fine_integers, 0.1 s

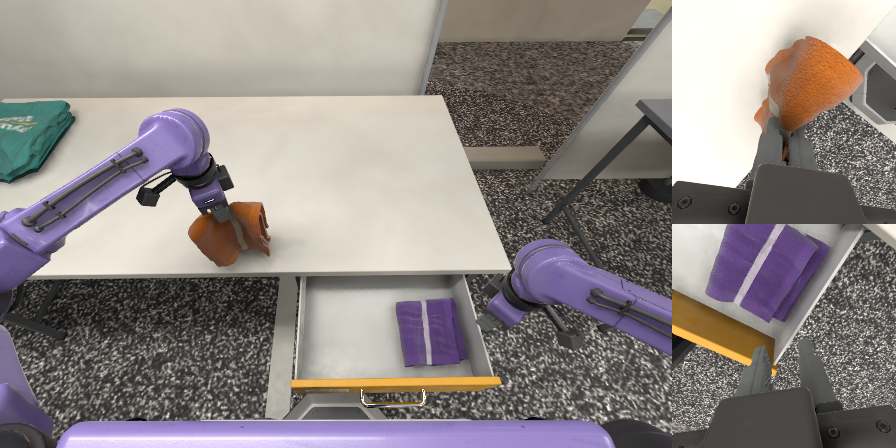R 314 -313 861, 0 0 -100, 65 -76 0, 29. L 502 239 965, 10 1 -99, -89 -44 -9, 9. Base. Head 0 54. Camera 123 0 1454, 58 0 -81, 0 -100 0
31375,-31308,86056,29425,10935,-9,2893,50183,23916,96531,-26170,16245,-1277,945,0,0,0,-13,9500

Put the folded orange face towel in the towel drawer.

31363,-31312,86057,29425,10936,-9,2893,49994,23567,96634,-26465,15922,-1183,620,-18,1,0,-29,9495
